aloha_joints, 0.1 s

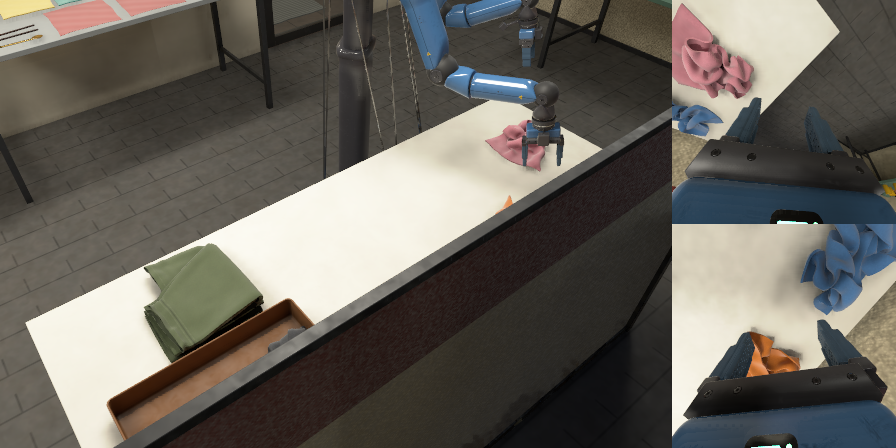R joints 14 19 80 -2 -87 73, 579 -344 150, 19 -8 -98, 98 7 18, 89. L joints -6 4 113 1 -104 -1, 493 165 226, 23 -4 -97, 13 99 -1, 62. Torso joints 826. Base. Camera 386 -1896 1246, -21 69 -69, 96 29 0
[-0.110, 0.078, 1.965, 0.017, -1.812, -0.010, 0.66, 0.238, 0.325, 1.394, -0.030, -1.517, 1.266, 0.95, 0.826, 0.000, 0.000, 0.000]

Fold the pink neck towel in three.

[-0.117, 0.073, 1.968, 0.031, -1.815, -0.015, 0.66, 0.228, 0.320, 1.404, -0.034, -1.533, 1.142, 0.95, 0.826, 0.000, 0.000, 0.000]
